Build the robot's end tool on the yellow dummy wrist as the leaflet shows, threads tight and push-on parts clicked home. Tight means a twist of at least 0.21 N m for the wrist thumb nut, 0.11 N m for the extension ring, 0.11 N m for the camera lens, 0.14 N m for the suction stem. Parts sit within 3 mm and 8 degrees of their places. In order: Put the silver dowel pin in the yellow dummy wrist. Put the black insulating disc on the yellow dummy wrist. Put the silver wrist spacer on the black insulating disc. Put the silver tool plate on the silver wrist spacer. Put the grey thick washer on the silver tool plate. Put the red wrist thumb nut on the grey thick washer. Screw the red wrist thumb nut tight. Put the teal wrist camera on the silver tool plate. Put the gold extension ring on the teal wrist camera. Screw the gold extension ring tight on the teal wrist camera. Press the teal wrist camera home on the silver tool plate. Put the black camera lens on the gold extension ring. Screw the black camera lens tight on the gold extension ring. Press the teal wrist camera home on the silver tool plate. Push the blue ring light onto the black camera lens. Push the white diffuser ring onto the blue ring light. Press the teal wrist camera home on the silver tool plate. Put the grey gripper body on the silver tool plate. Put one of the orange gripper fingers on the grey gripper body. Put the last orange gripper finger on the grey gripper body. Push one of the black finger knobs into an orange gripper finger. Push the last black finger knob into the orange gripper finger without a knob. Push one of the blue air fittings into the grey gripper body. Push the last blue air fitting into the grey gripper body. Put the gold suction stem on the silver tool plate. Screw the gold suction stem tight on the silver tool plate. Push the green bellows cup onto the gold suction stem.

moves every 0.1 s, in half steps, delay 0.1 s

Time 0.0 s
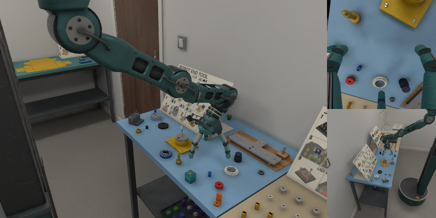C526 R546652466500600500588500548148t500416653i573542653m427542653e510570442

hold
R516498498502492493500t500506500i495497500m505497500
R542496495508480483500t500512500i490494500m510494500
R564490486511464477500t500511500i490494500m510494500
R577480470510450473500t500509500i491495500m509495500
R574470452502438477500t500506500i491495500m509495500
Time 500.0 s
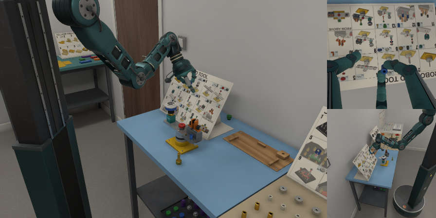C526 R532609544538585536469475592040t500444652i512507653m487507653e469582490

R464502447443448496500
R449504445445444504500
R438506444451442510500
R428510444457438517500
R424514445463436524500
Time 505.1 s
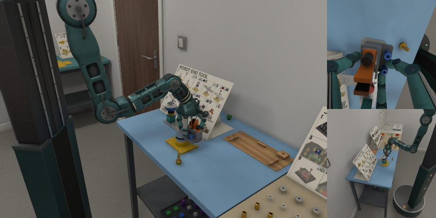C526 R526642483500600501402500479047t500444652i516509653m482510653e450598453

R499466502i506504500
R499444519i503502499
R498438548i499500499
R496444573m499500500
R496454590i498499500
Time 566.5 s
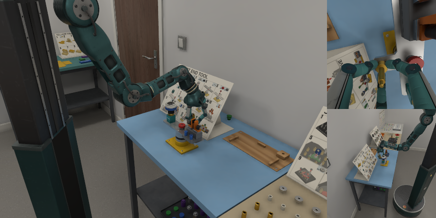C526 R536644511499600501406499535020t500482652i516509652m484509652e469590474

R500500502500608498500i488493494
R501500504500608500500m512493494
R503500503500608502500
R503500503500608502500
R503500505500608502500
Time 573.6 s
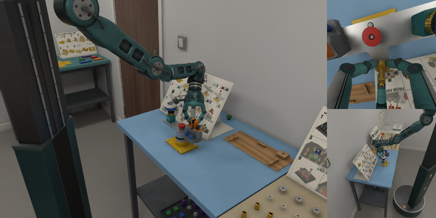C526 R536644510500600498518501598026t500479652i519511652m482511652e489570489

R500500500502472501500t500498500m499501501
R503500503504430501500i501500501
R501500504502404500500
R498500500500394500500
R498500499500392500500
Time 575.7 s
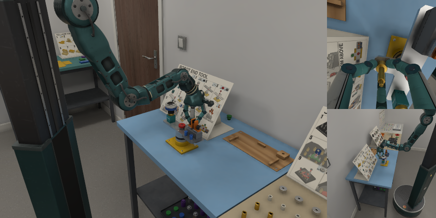C526 R535644511501600500404501473020t500482652i516509653m484509652e465593467

Rt500526485i468481476m532482476
hold
Rm530483477
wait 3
R500498500500524502500
R500498500500566502500
R500498500500596500500
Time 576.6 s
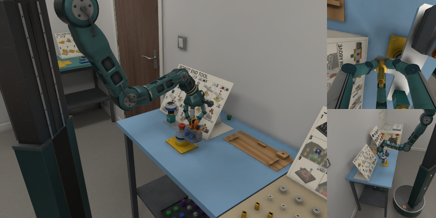C526 R535645511499600501400500495018t500483652i515509652m485509652e466592469

R500498502500608500500
R500498502500610500500
R502498501498608500500
R503498503498608500500
R503498503500608500500
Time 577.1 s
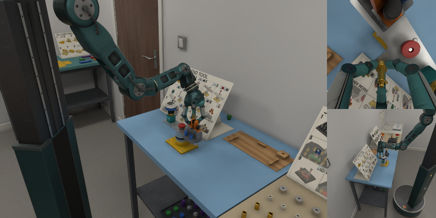C526 R536645511500600500435500576018t500483652i515509652m485509652e476583482

R503498505500608500500
R503498505500610500500
R500498502500586502500m527484480
R496498501500544502500m523486483
Rt500525485i467480474
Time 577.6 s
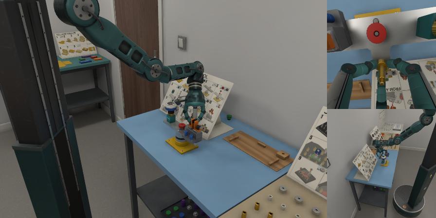C526 R537644511501600499515501599017t500482652i517510653m489507650e489570489

Ri467480475
Ri467479474
Rt500513494i482488490m513493493
Rt500501500i500500501m501500500
Rt500499500i501500500m499500500
Rt500499499i501501499m499501499
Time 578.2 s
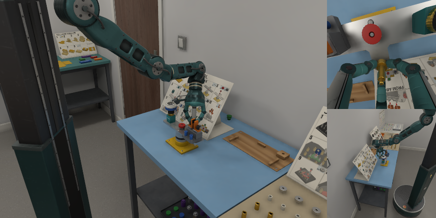C526 R536644511501600499517501599020t500480653i518510654m487507651e489570489

Rt500499499i501501499m499501499
Rt500499499i502501499m499501499
Ri502501500
hold
R500500500
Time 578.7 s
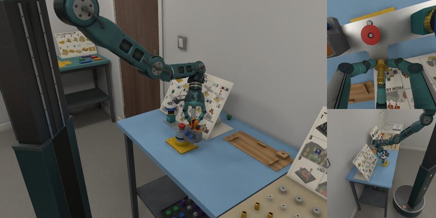C526 R536644511501600500518500598025t500477652i520512653m485509650e489570489

hold
R505492505502492500500
R515476511505476495500
R522454513506458490500
R521430511503442489500t500501500m499500500
R518412508505440488500m497502501
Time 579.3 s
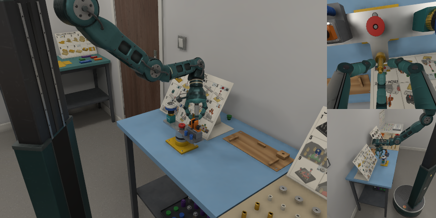C526 R540635514506600504489497599025t500478652i520512653m485509650e484575487

R520398505511448485500t500500501m496502502
R526394504520464481500m496502502
R533396506533484477500t500499500
R539398509545498476500
R542398510552508478500
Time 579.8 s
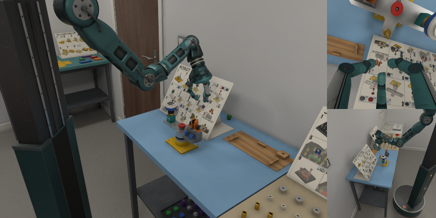C526 R548607516521593530461480590029t500477652i520512653m481511652e482580480

R540398512559514481500
R536400511564516486500
R529404509568518493500
R520412505571518503500
R511428501567516512500
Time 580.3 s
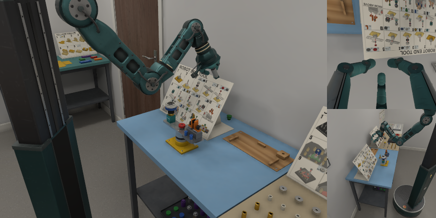C526 R557582520537563568469439573029t500477652i520512653m481511652e487580471

R501448498559512520500
R493476496547508521500
R491502496534504518500
R491512498520500513500
R496508499
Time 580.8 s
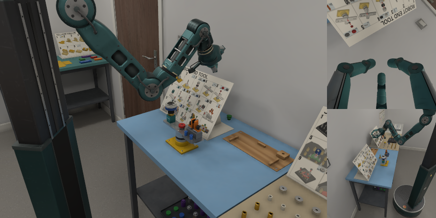C526 R556573520537534587487410541029t500477652i520512653m481511652e487583463

hold
R500502500500500500500
hold
B503500501
B513500505
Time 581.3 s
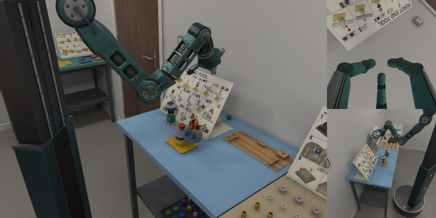C526 R556574520536533587488409539029t500477652i520512653m481511652e487583463

B528500510
B541501516
B551501520
B558501521
B560501522
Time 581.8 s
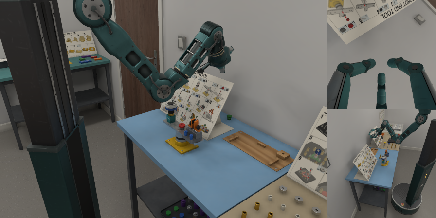C526 R572573524532533589486409539029t500477652i520512653m481511652e509583464

B558501522
B553501520
R492496502500500500500 B545501516
R496498499 B533501512
R496498499 B519500506
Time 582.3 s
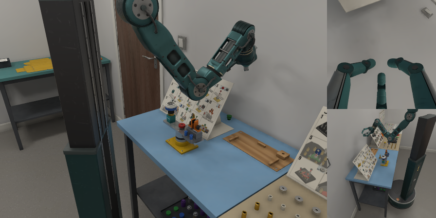C526 R596574534524533591484409538029t500477652i520512653m481511652e534583468

hold
hold
hold
hold
hold
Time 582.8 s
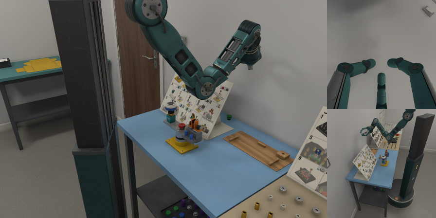C526 R596573534524533591483409537029t500477652i520512653m481511652e535583468

hold
hold
hold
hold
R498502499
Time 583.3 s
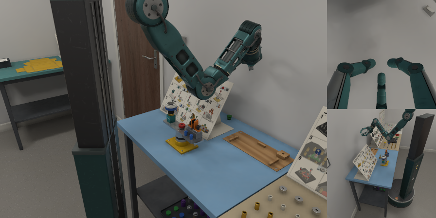C526 R597574534524533591484409538029t500477652i520512653m481511652e535583468

R502514500e500512500
R502528501e500528500
R502542501e500540500
R500550500e496546499
R498550499e495546497
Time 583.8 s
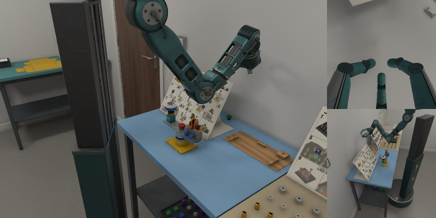C526 R597581534524533591484409538029t500477652i520512653m481511652e535591468

R498542499e500542500
R500540500e500542500
R502542500e500542500
R502542500e500542500
R500540500e500542500
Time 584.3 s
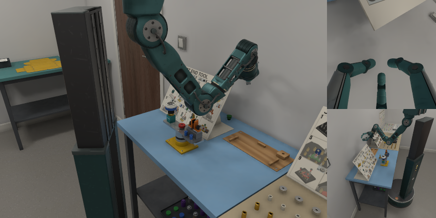C526 R597593534524533591483409538029t500477652i520512653m481511652e535603468

R498540500e500540500
R498534500e502538501
R500522500e507530504
hold
hold
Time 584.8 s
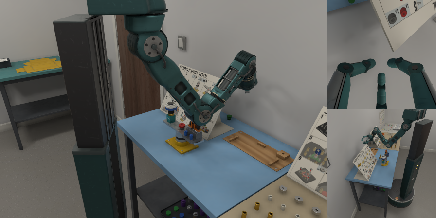C526 R597602534524533591484409538029t500477652i520512653m481511652e536611468

hold
hold
hold
Rt500510501i505503500m494503500
Rt500520493
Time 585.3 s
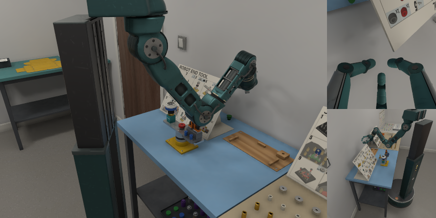C526 R597601534524533591483409538029t500477652i520512653m480511652e535611468

Rt500527484
Rt500525482
Rt500522479
Rt500517483
Rt500515484
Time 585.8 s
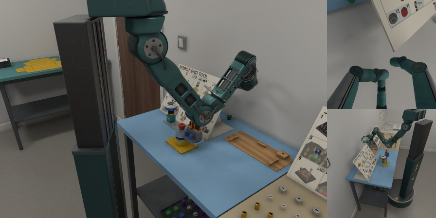C526 R597601534524533591483409538034t500518627i525515653m475515652e535611468

Rt500512481
Rt500507489
Rt500503494
Rt500500496
hold
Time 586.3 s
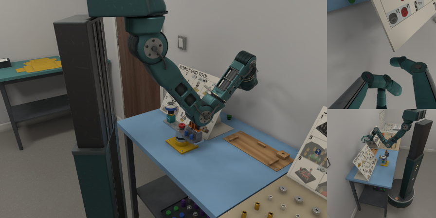C526 R597601534524533591483409538041t500529608i525515653m475515652e535611468

Rt500500496
Rt500500496
Rt500500496
R502500500
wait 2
Rt500500501
Rt500500502
R507506496497498503500
R519516487492498510500t500501502
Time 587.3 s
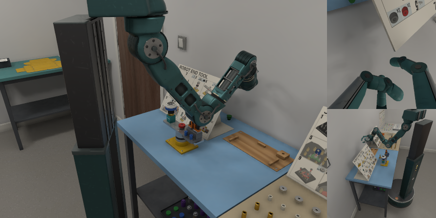C526 R597602534524533591484409538041t500529604i525515653m475515652e536610468

R526530479489496513500t500501502
R523542478489496513500
R515552480489496513500
R512556481489496513500
R509562479486496516500
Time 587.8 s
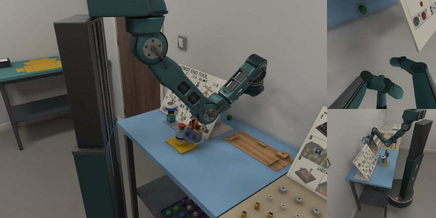C526 R603614528515545588494412547042t500530606i525515653m475515652e541608466

R507572478485496520500
R503584481483494523500
R500592484483494521500
R485588500486496516500
R463578524490498511500
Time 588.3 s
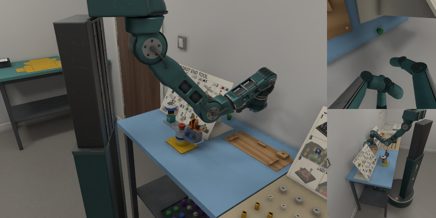C526 R603635523502558581506419558042t500530606i525515653m475515652e543606466

R450574540493500506500
R453574543
R467572541
R484568543
R494558549
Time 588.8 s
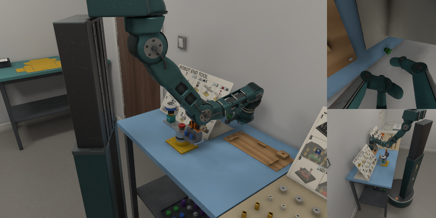C526 R592655534499561579509421561042t500530607i525515653m475515652e535610471

R498546558
R499532560
R499524552
R499516535
R500506515
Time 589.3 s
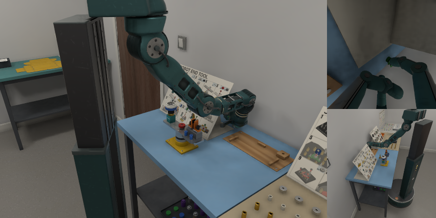C526 R592665548499561579509421561042t500530606i525515653m475515652e539604479

R500500502
hold
hold
R499502502
R500502506
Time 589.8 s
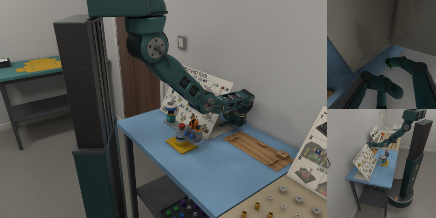C526 R592666549499561579509421561042t500530606i525515653m475515652e539604480

R501502510
R499504511
R499504511
R499504511
R499504511
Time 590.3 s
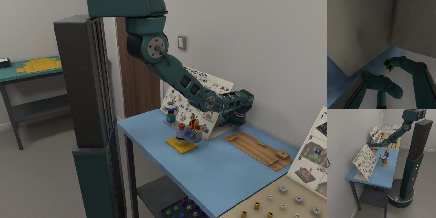C526 R592667552499561579509421561042t500530606i525515653m475515652e540602482

R499504511
R499502511
R499502511
R499500511
R499500511
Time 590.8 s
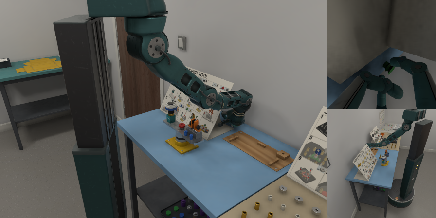C526 R591668555499561579509421561042t500530607i525515653m475515652e541599484

R499500511
R501500512
R501500512
R501500510
R501498510
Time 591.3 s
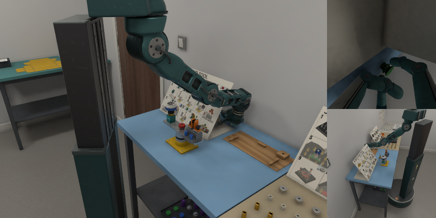C526 R591668558499561579509421561042t500530606i525515653m475515652e543596487

R500498508
hold
hold
Ri498499500m502499500
Ri494496501m506497501
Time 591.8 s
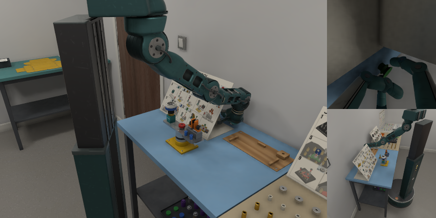C526 R591668559499561579509421561042t500530606i525514653m475514652e544594488

hold
Ri493496500m507496500
Ri492496498m508495499
Ri490494497m508495499
R500502500m509495498
